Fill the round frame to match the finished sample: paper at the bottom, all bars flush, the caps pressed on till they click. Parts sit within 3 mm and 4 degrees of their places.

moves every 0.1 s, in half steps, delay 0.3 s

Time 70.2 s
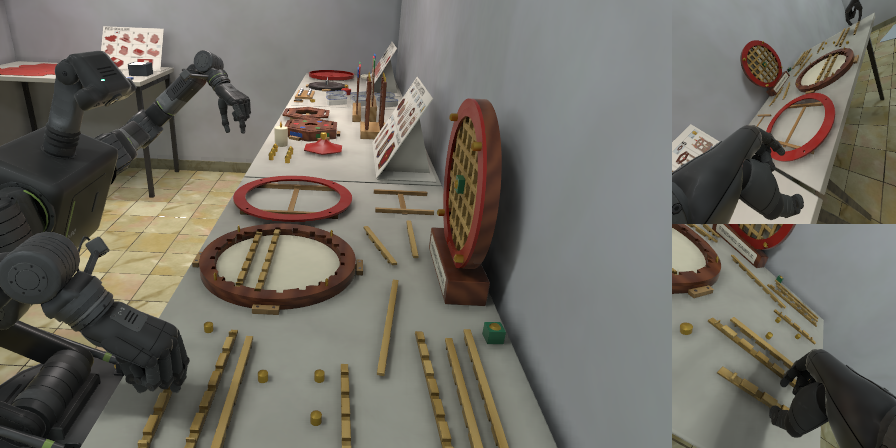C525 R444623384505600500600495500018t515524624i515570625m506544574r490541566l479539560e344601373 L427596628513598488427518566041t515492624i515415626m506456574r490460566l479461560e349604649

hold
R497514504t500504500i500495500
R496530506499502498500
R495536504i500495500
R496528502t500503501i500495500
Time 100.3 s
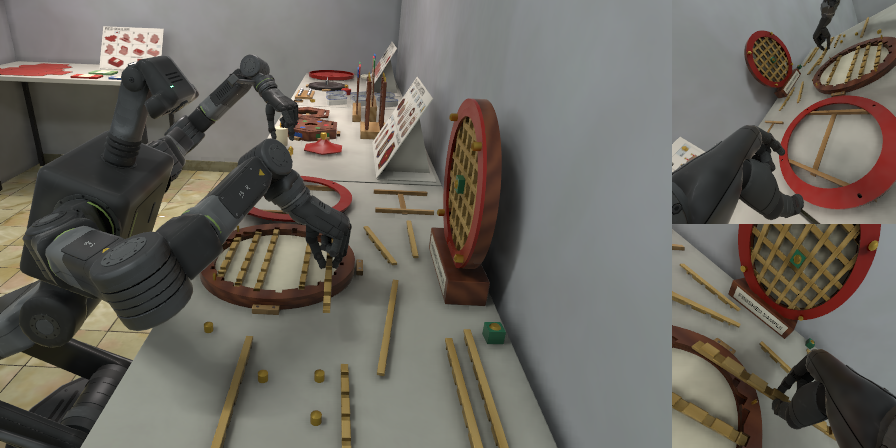C525 R499612460505600499600495497002t516534624i516556625m506545563r490543556l478541551e447580388 L465596614513598488427518566041t515492624i515415626m506456574r490460566l479461560e386604635

R435520594e544476585
R448540575e538492573
R467556545
R486554516
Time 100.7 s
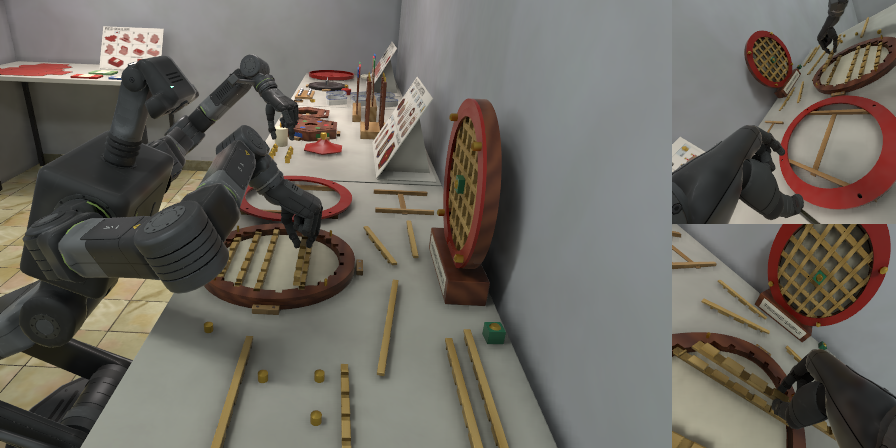C525 R486613480506600499600494496002t516534624i516556625m506545563r490543556l478541551e455574403 L465596614513598488427518566041t515492624i515415626m506456574r490460566l479461560e386604635

R495536503
R497516499
hold
hold
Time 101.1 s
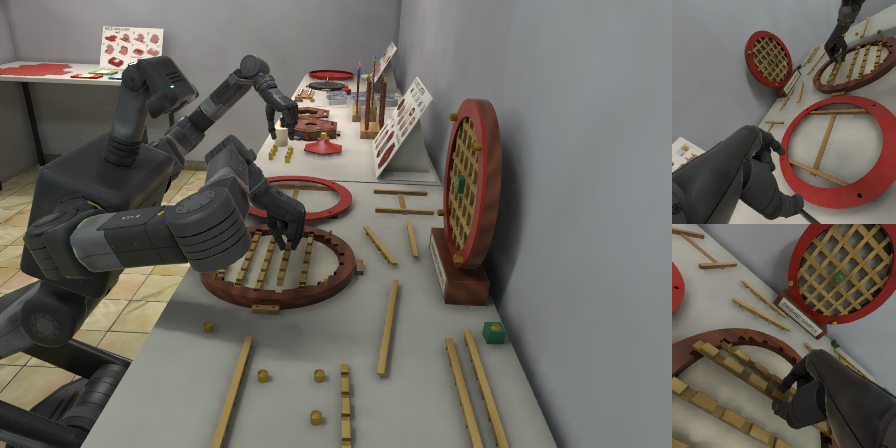C525 R480623488505600499600495496002t516534624i516556625m506545563r490543556l478541551e459577410 L465596614513598488427518566041t515492624i515415626m506456574r490460566l479461560e386604635

hold
hold
hold
R499496498500502500500l501499501
